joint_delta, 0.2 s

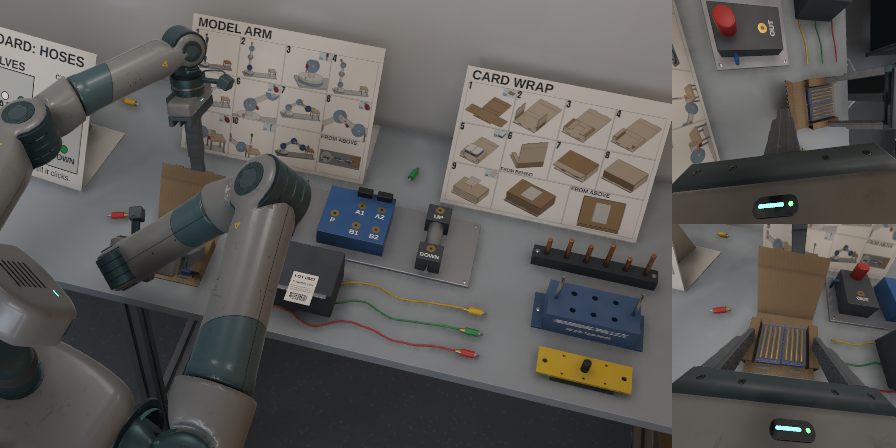R joints 108 -9 -124 116 -135 74 131, 564 135 48, 72 15 -68, 21 -98 0, 107. L joints 89 20 -83 48 -74 103 -44, 720 164 110, -30 -23 -93, -92 -20 35, 0. Torso joints 613. Base. Camera -330 -611 1488, 59 26 -77, 44 -90 4

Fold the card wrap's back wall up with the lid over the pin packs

R488501494488509480489501 L482524488600501503567500 T499 B500500500
